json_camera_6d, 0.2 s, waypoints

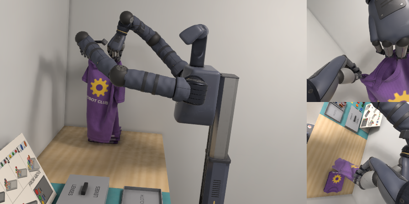R -190 -234 1891, -9 68 73, -45 63 -64, 0, tips 15 37 125, 20 52 126, 4 48 126, -13 47 122, -28 49 109. L -340 -247 1886, -8 67 73, 1 74 -68, 0, tips 14 -45 125, 19 -56 127, 4 -45 124, -13 -47 121, -28 -49 110. Base. Camera 1536, 9 -97 -21
{"right": {"position": [-0.190, -0.234, 1.891], "rotation": [0.888, 0.385, -0.252, -0.452, 0.626, -0.636], "gripper": 0.000, "thumb": [0.015, 0.037, 0.125], "index": [0.020, 0.052, 0.126], "middle": [0.004, 0.048, 0.126], "ring": [-0.013, 0.047, 0.122], "little": [-0.028, 0.049, 0.109]}, "left": {"position": [-0.340, -0.247, 1.886], "rotation": [0.996, 0.049, 0.069, 0.010, 0.737, -0.675], "gripper": 0.000, "thumb": [0.014, -0.045, 0.125], "index": [0.019, -0.056, 0.127], "middle": [0.004, -0.045, 0.124], "ring": [-0.013, -0.047, 0.121], "little": [-0.028, -0.049, 0.110]}, "base": [0.000, 0.000, 0.000]}

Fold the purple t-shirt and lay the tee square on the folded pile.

{"right": {"position": [-0.190, -0.234, 1.892], "rotation": [0.888, 0.386, -0.252, -0.452, 0.626, -0.635], "gripper": 0.000, "thumb": [0.018, 0.060, 0.116], "index": [0.020, 0.040, 0.120], "middle": [0.005, 0.041, 0.122], "ring": [-0.013, 0.047, 0.122], "little": [-0.028, 0.050, 0.109]}, "left": {"position": [-0.340, -0.247, 1.886], "rotation": [0.996, 0.050, 0.070, 0.010, 0.738, -0.675], "gripper": 0.000, "thumb": [0.017, -0.066, 0.116], "index": [0.019, -0.038, 0.120], "middle": [0.004, -0.041, 0.122], "ring": [-0.013, -0.047, 0.121], "little": [-0.028, -0.049, 0.110]}, "base": [0.000, 0.000, 0.000]}
